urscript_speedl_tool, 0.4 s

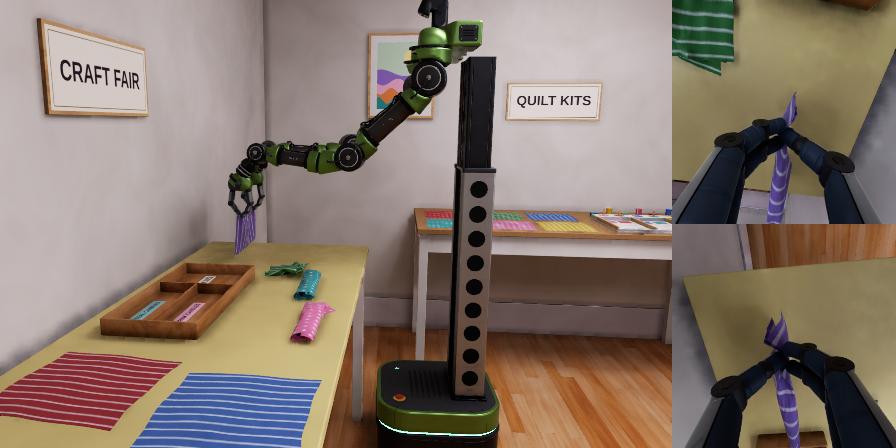R -341 341 2259, 0 100 0, 99 0 -10, 0, tips 0 -7 146, 12 7 147, -12 9 147. L -355 340 2053, 0 100 0, -100 0 4, 0, tips 0 5 146, 12 -6 147, -12 -7 147. Base. Camera 1326, 0 18 98, 100 -1 0

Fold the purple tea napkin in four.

speedl(in_tool([0.008, 0.101, 0.037, 0.00, 0.00, -0.02]), a=5) # right
rq_move(255) # right
set_thumb([0.000, 0.000, 0.000]) # right
set_index([0.000, 0.000, 0.000]) # right
set_middle([0.000, 0.000, 0.000]) # right
speedl(in_tool([-0.003, -0.100, 0.040, -0.01, 0.00, 0.02]), a=5) # left
rq_move(255) # left
set_thumb([0.000, 0.000, 0.000]) # left
set_index([0.000, 0.000, 0.000]) # left
set_middle([0.000, 0.000, 0.000]) # left
set_base([0.000, 0.000, 0.000])
